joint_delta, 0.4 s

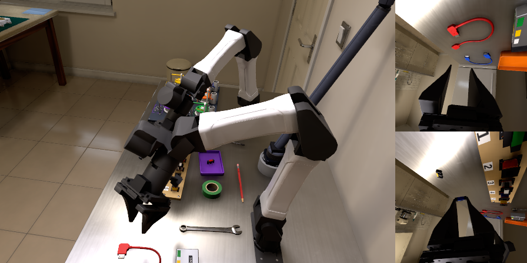R joints 48 18 102 21 93 -28, 395 25 890, 46 43 -78, -88 35 -32, 24. L joints 1 -9 120 38 122 45, 385 361 939, 45 53 -72, -79 61 -5, 41. Camera 261 778 1511, 1 -81 -58, -100 -5 6

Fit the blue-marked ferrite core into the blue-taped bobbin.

R586537447590580308497
